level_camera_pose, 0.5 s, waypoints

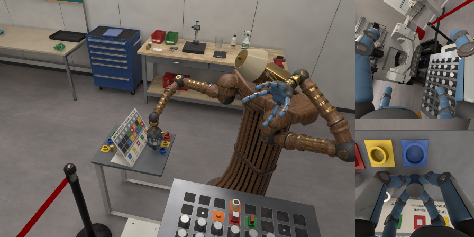R -143 1496 1592, 1 100 0, -84 0 -54, 36, tips 0 -27 178, 27 -1 178, 0 28 178, -28 0 178. L 425 690 1014, -78 28 -56, -51 22 83, 195, tips 0 110 179, 110 0 179, 0 -110 179, -110 0 179. Base. Camera 2346, 2 61 79, 100 -3 0
R464874648501600500416500446036t500500500i500500500m500500500r500500500 L606673504422528444449522583195t500500500i500500500m500500500r500500500 B500500500

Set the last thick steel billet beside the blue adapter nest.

R464880648500600500416500446021t500518490i472501484m500473484r528500484 L607673504422528444448522583195
